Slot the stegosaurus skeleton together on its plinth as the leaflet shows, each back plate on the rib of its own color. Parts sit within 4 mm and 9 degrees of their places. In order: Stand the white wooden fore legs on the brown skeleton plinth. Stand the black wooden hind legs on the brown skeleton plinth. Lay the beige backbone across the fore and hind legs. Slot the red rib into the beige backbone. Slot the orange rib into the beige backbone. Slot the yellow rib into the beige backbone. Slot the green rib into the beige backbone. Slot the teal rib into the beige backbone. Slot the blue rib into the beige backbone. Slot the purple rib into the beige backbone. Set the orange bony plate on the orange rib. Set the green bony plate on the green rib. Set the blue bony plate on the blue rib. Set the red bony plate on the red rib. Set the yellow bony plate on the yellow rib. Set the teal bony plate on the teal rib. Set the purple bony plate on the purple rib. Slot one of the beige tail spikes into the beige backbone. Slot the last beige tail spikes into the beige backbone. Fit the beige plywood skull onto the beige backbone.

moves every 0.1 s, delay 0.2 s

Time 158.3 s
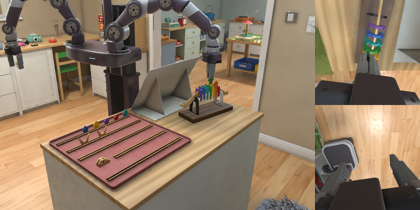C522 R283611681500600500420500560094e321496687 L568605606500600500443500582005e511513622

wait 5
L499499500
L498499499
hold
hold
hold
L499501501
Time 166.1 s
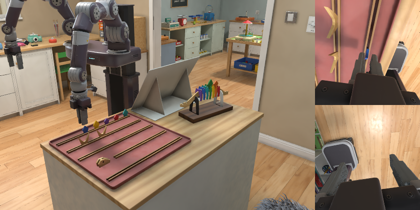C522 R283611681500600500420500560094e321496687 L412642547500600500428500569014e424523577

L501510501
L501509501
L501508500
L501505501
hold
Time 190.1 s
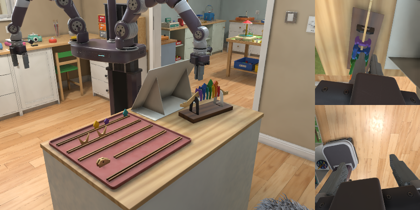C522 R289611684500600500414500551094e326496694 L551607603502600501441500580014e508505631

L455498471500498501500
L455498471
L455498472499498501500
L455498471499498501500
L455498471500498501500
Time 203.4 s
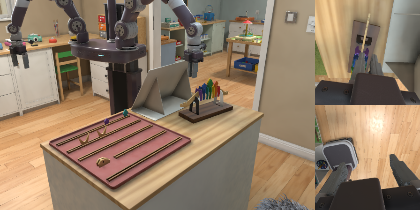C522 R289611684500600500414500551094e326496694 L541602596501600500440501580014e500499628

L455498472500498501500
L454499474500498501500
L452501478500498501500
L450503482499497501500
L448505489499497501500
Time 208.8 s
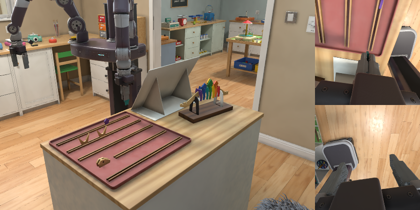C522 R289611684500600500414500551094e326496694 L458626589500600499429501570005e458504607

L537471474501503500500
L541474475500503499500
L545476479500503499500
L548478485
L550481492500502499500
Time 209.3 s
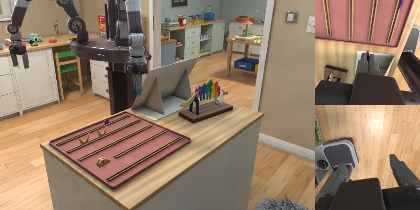C522 R289611684500600500414500551094e326496694 L477609576500600500433500574005e467495613

L552484499500503499500
L553488507500503499500
L553491514500502499500
L551494521500502499500
L549497525500503499500
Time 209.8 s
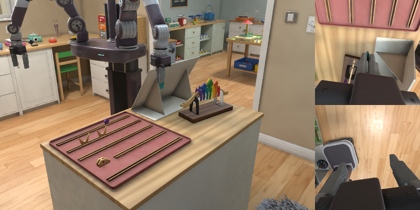C522 R289611684500600500414500551094e326496694 L505601574500600500436500577005e480494616

L547500529500503499500
L545502531500502499500
L545502532500502499500
L545502532501503499500
L545502532501503499500
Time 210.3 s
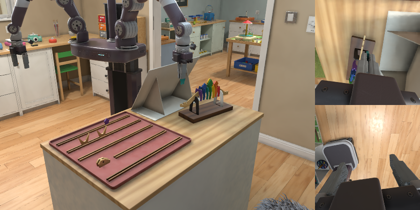C522 R289611684500600500414500551094e326496694 L531600589500600500440500580005e494496623

L544503531500502499500
L540506528500501499500
L533509524
L522511516500501499500
L511512508
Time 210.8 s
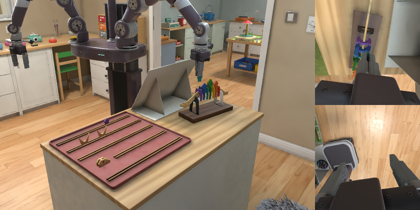C522 R289611684500600500414500551094e326496694 L555603604500600500443500582005e507501631

L504507503
L501502502
L500499501
hold
hold
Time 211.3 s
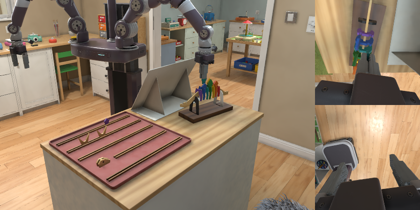C522 R289611684500600500414500551094e326496694 L559607608501600500444500583005e512505633

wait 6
L499499500
hold
L499499501
L499499501
hold
hold
L499502501
L499505501500499499500
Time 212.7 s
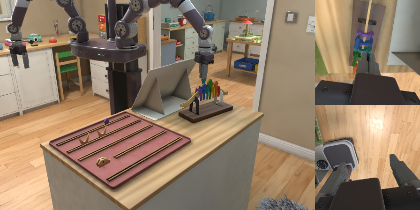C522 R289611684500600500414500551094e326496694 L559606608501600500444500583005e512505633

L499505501
L500505500
L500506500
L500507501
L499508501
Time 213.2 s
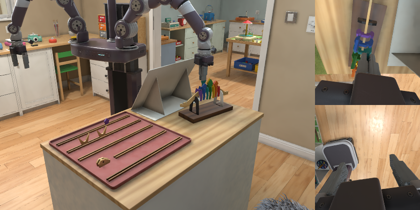C522 R289611684500600500414500551094e326496694 L559609608502600500443501582005e512506632

L499507500
L500504500
hold
hold
hold
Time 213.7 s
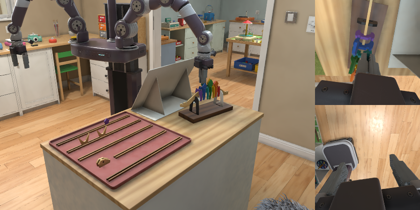C522 R289611684500600500414500551094e326496694 L559613608502600500443501582005e513509631

L499499501500500500510
L499499501500500500509
hold
L500499500
hold
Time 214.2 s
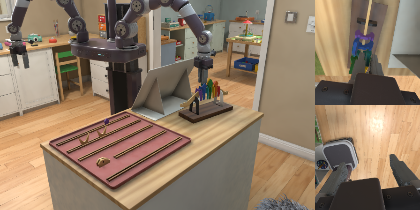C522 R289611684500600500414500551094e326496694 L559613608502600500443501582014e513508632

hold
L499498501
L499489501
L498480499
L490478494
L480479488
L468485481500499501500
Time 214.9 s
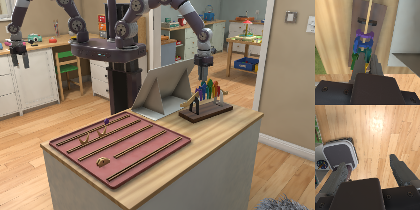C522 R289611684500600500414500551094e326496694 L559608608502600500443501582014e512506632

L459491476500498501500
L455495473500498501500
L454497473500498501500
L453498473500498501500
L452497472500498501500
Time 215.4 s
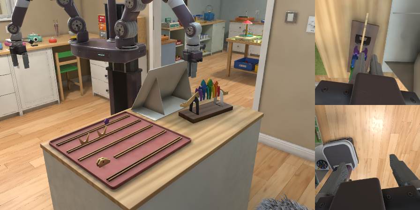C522 R289611684500600500414500551094e326496694 L540602597502600500441501581014e500497628

L453497472500497501500
L452498472
L453499472499498501500
L453500474499497501500
L452502476
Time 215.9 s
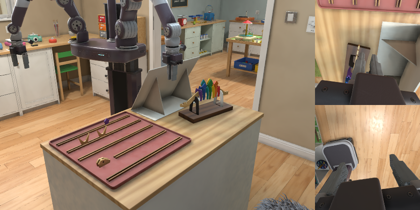C522 R289611684500600500414500551094e326496694 L514600581502600501438500578014e486494620

L451506478500498501500
L450510481500497501500
L450514484499497501500
L450518488499498501500
L451522492499498501500
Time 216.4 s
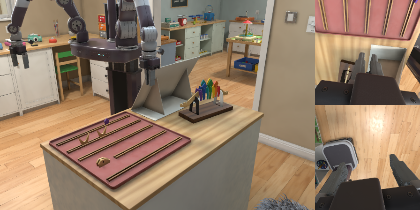C522 R289611684500600500414500551094e326496694 L487603569502600501434500575014e472495613

L452526497499497501500
L455528501
L456532505500498502500
L458533507500497502500
L461534508499498501500
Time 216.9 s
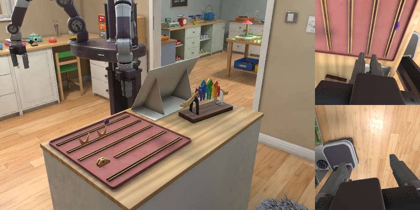C522 R289611684500600500414500551094e327496694 L460616565502600501431501573014e459502604

L463535508499498501500
L468533508
L475530507499499501500
L484524504
L492518503
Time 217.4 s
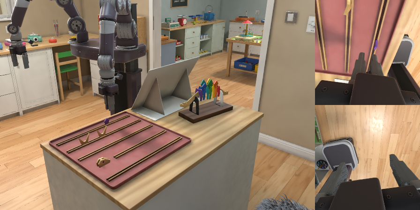C522 R289611684500600500414500551094e327496694 L439635569501600501428500570014e445515598

L498510502
hold
hold
hold
hold
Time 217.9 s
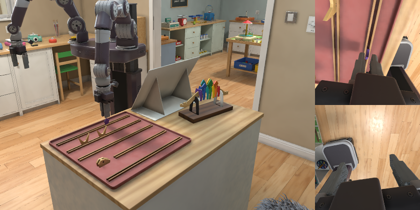C522 R289611684500600500414500551094e327496694 L434643570500600500428500569014e441522596

hold
L501500500
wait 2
L501499501
hold
L501500501
L501504501
L501508502
L501509501
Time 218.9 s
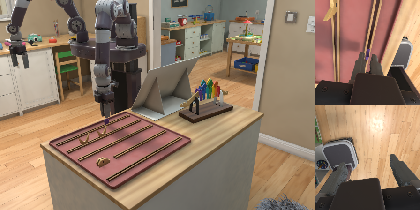C522 R289611684500600500414500551094e327496694 L434644570500600500428500569014e441522595

L501509501
L500509501
L500507500
L501503500
L501500501
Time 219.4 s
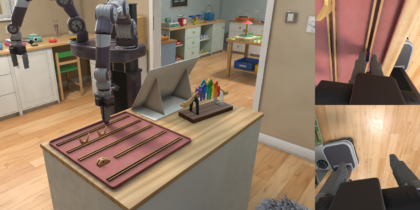C522 R289611684500600500414500551094e327496694 L434649571500600500428500569014e441526594

hold
hold
L501499500500500500486
hold
hold
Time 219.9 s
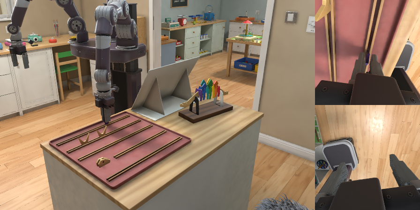C522 R289611684500600500414500551094e327496694 L434650571500600500428500569014e441527594

hold
hold
hold
L501489501
L502478500
L511469497
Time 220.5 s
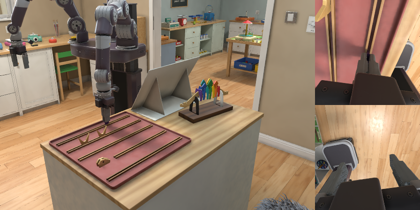C522 R289611684500600500414500551094e327496694 L434649571500600500428500569006e441527594

L522464495500501500500
L530462493500502500500
L536463491501502500500
L539465490501502500500
L541466492501503499500
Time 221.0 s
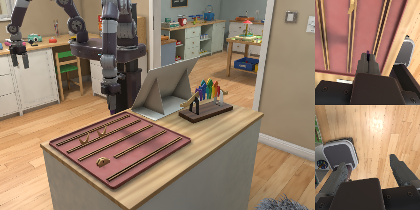C522 R289611684500600500414500551094e326496694 L445631567499600499429500571006e448513598

L543468495
L546469498500502499500
L548472502500503499500
L549476506501503499500
L550481511501503499500
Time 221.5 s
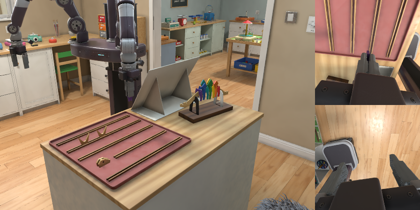C522 R289611684500600500414500551094e326496694 L468613564500600499432500574006e463501605

L551485514
L551489518500502499500
L550492522501503499500
L549496525501503499500
L548499527500503499500
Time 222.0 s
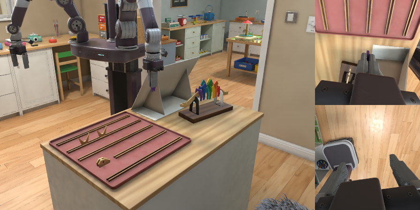C522 R289611684500600500414500551094e326496694 L496604571500600500436500577006e476496613

L548501528
L548502529501502499500
L547502529501503499500
L547502528500503499500
L547502527500502499500
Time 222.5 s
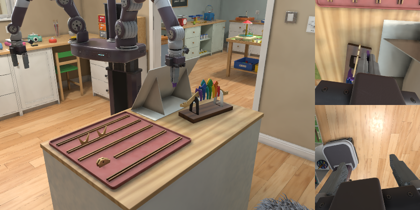C522 R289611684500600500414500551094e326496694 L522604586500600500440500580006e490496621

L545503528501502499500
L540506526
L534509521500501499500
L524512514
L512512508
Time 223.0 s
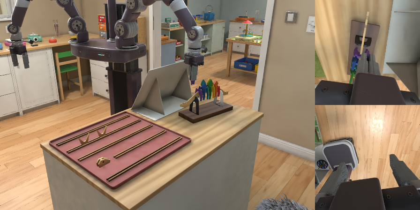C522 R289611684500600500414500551094e326496694 L546607599500600500443500582006e504501628

L505507503
L501502501
hold
hold
hold
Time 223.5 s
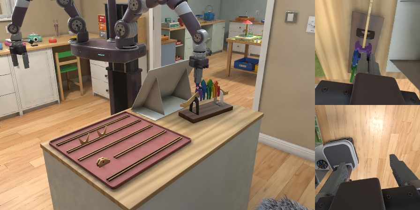C522 R289611684500600500414500551094e326496694 L552611602501600500443500582006e509506629

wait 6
L499499501
hold
hold
L499502500
L499505500
L499505501
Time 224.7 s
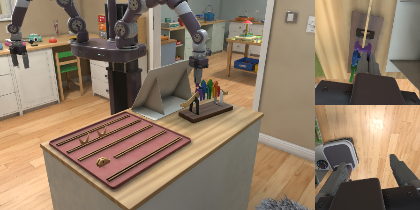C522 R289611684500600500414500551094e326496694 L551611602501600500443500582006e509505629

L500505501
L500507501
L499508500
L499507500
L500506501
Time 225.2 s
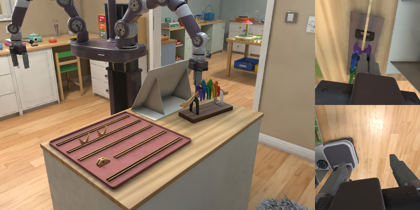C522 R289611684500600500414500551094e326496694 L551615602501600501443500582006e510508628

L500504501
hold
hold
L499500500500500500510
L500500500500500500508
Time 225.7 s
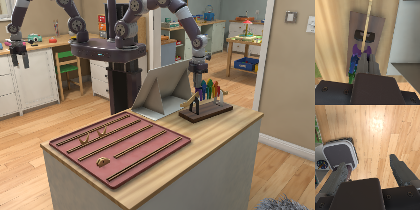C522 R289611684500600500414500551094e326496694 L551617602501600500443500582006e511509628

hold
hold
L499499501
hold
L500494501
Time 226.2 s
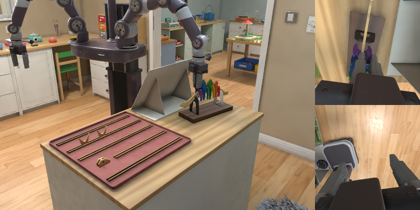C522 R289611684500600500414500551094e326496694 L551617602501600500443500582014e511509627

L500484500
L495480496
L486483490
L475490482
L466500474500499500500
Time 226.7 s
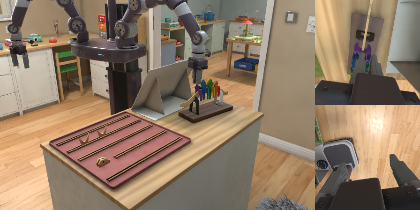C522 R289611684500600500414500551094e326496694 L550611601501600500443501582014e509506628

L460506469500498500500
L459509468500497501500
L458510468500497501500
L458510468
L457511469499498501500
